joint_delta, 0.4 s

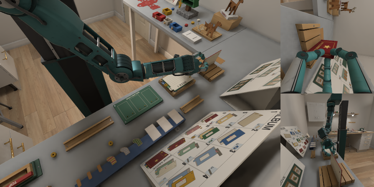R joints -76 28 66 35 -71 -14, 110 638 94, -21 94 -26, 43 33 84, 19, tips 0 -17 152, 16 9 152, -15 9 152. Torso joints 727. Base. Camera 507 119 607, -53 21 -82, 37 93 -1

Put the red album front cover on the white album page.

R500499501500500500488t500507500i494497500m505497500 B500500500
